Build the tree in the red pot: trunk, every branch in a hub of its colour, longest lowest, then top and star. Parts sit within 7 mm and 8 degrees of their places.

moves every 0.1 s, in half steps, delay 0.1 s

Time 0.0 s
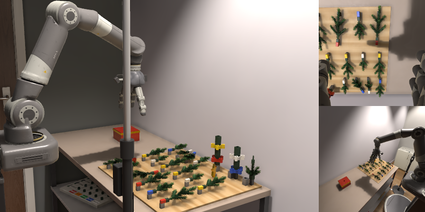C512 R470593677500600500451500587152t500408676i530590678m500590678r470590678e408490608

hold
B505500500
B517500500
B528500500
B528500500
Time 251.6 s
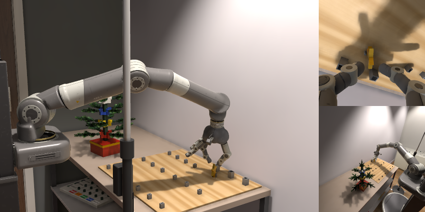C512 R562647645501598520414491550026t500474676i530619662m500523678r470624657e476546595

hold
R501510502500498500500
R499522503500496500500
R499530503
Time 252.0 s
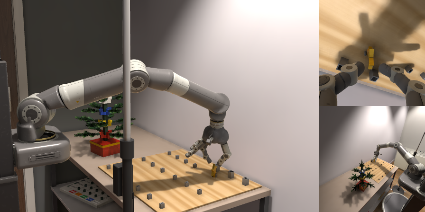C512 R562647645501598519414491550026t500474676i530619662m500523678r470624657e476546595

R498530501500498500500t500504500m500496500
R500524500t500505500
R500518500t500505500m500496500
R500510500t500505500m500496500
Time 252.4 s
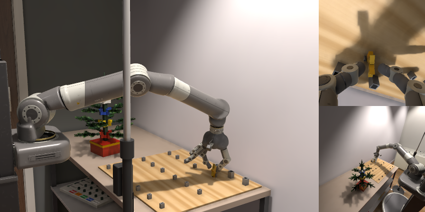C512 R562654645501598519413491548021t500476676i530619662m500521678r470624657e477550595

Rt500505500m500496500
R500500500t500505500m500496500
Rt500505500m500495500
Rt500505500m500496500
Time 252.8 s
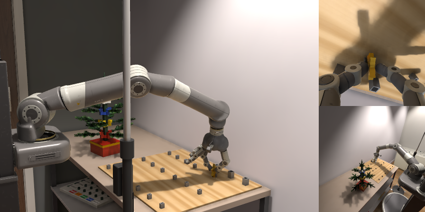C512 R562655645501598519413491548011t500482676i530619662m500516678r470624657e477551596

Rt500505500m500495500
Rt500507497i500504496m500490496r500498502
R500498500t500513493i500501499m500478489r500495504
R500486500t500519490i500497502m500469483r500493506
R500472500i500495504r500492506
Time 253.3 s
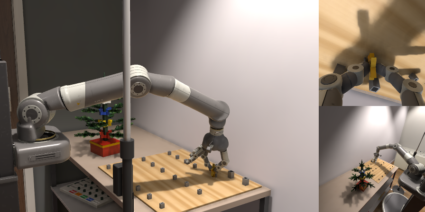C512 R562655645501598519413491548004t500486676i530618663m500514678r470623658e477551596

R500460500t500519491i500495504m500470484r500492506
R499456498i500497502r500492506
R500458500i500498501r500492505
R500468500i500498501r500492505
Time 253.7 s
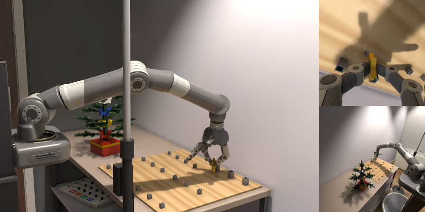C512 R562647645501598519413491548003t500486675i530610669m500513677r470613666e476546595

R500482500i500497502r500492505
Ri500495503r500492505
R500500500501500502500r500492504
Rr500491504
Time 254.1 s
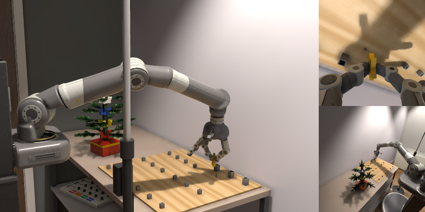C512 R562642645501598519413491548003t500486675i530607671m500513677r470604672e475544595

Ri500497501
R497498502
R485490510500506500500i500497502r500498501
R470476519500512500500i500495502
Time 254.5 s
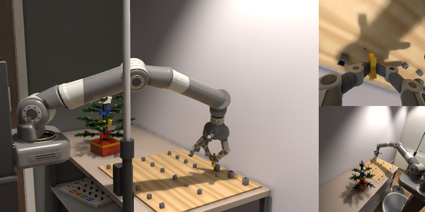C512 R562642645500598520413490548003t500486675i530602673m500513677r470595675e475544595

R451460531500520500500
R436450541500526500500i500498501
R427444545500528500500i500497501e451416505
R423442547498528501500e447420510
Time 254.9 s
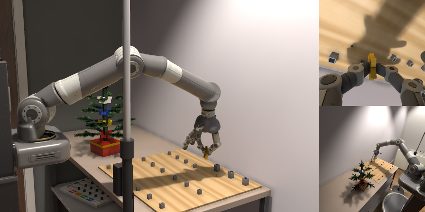C512 R552635652504598520421491561003t500486675i530597675m500513677r470594676e469530596

R424442549498530501500
R425444550501530502500
R426444548501528502500
R427442545501528502500
